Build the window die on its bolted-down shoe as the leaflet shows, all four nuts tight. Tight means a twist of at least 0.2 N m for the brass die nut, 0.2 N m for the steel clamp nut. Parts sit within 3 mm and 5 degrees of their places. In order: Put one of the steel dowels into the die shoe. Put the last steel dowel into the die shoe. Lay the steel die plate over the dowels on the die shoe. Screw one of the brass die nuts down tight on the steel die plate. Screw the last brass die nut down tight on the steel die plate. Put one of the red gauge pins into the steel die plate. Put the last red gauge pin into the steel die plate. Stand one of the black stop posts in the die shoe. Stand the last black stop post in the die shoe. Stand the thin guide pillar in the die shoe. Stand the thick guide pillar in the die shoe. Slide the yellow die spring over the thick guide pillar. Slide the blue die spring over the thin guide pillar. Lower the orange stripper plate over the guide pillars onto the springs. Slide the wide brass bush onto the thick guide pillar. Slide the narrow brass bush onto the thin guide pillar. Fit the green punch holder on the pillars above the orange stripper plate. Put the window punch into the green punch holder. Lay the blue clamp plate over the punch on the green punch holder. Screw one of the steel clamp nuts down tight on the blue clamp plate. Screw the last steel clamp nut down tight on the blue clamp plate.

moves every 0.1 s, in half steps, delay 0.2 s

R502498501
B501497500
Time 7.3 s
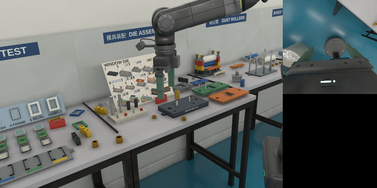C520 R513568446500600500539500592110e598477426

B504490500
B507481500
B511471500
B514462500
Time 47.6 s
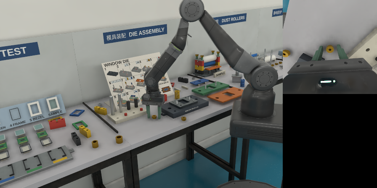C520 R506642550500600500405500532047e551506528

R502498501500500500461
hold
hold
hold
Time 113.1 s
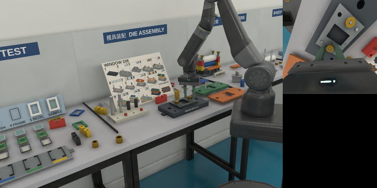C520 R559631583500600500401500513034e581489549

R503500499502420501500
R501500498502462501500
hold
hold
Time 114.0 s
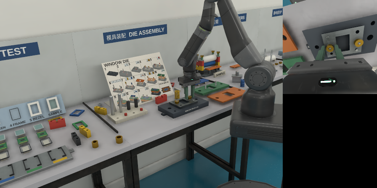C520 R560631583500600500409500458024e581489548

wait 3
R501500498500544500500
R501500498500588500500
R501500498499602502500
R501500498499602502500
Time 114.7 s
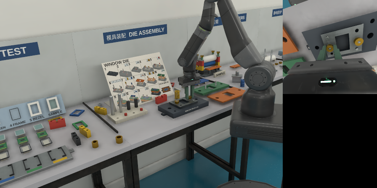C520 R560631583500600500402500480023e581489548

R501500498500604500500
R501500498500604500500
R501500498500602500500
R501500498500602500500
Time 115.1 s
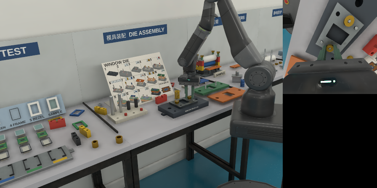C520 R560631583500600500417500555023e581489549

R501500498499604502500
R501500498499604502500
R500500500500602500500
R500500500500602500500
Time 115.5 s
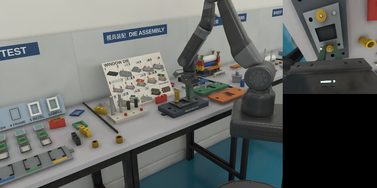C520 R560631583500600500480500598023e582489549

R500500500500604500500
R500500500500604500500
R500500500500602500500
R500500500500602500500
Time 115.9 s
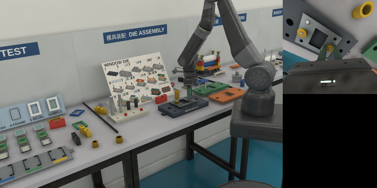C520 R560631583500600500555500584023e581489549

R500500500500604500500
R500500500500604500500
R500500500500602500500
R500500500500602500500
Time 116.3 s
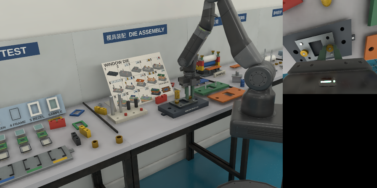C520 R560631582500600500598500520023e581489549

R502500501500604500500
R502500501500604500500
R502500501500602500500
R502500501500602500500
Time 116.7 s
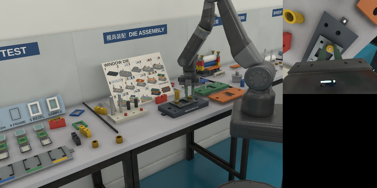C520 R559631583500600500584500445023e581489549

R502500501500604500500
R502500501500604500500
R503500499500602500500
R503500499500596500500
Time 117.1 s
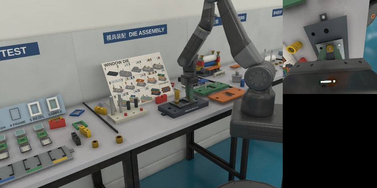C520 R559631583500600500520500402023e581489549

R503500499500560500500
hold
hold
R503500499500500500500
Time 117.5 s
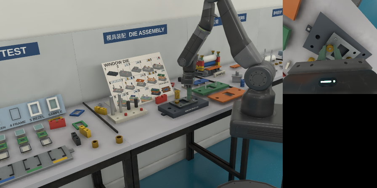C520 R559631583500600500466500406023e581489549

R503500499500500500511
hold
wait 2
R500498500500494500500
R500498500500458500500
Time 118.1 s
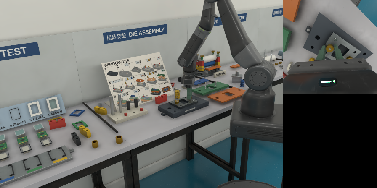C520 R560631583500600500466500406034e581489549

R501498498502418501500
R501500498502400501500
R501500498500396500500
R502498501500396500500
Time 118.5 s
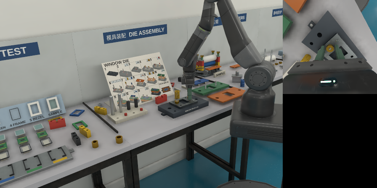C520 R560631583500600500506500400034e581489549

R502498501500398500500
R501500498500398500500
R501500498500396500500
R501498498500396500500
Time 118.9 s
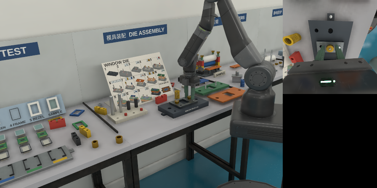C520 R560631583500600500575500434034e581489549

R501498498500398500500
R501500498500398500500
R502500501500398500500
R502498501500396500500
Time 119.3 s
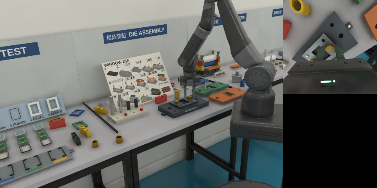C520 R559631583500600500600500507034e581489549

R501498498500396500500
R501498498500398500500
R501500498500398500500
R503500499502396501500
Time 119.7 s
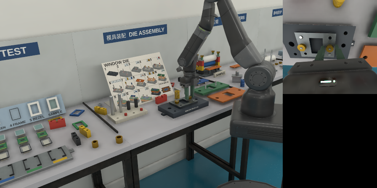C520 R559631583500600500566500575034e581489549

R503498499502396501500
R501498498500398500500
R500500500500398500500
R500500500500398500500
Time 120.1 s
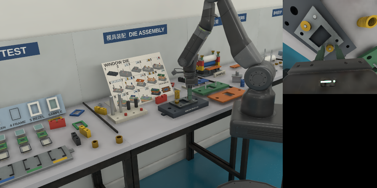C520 R560631583500600500493500600034e581489549

R501498498500396500500
R503498499500396500500
R503500499502398501500
R501500498502398501500
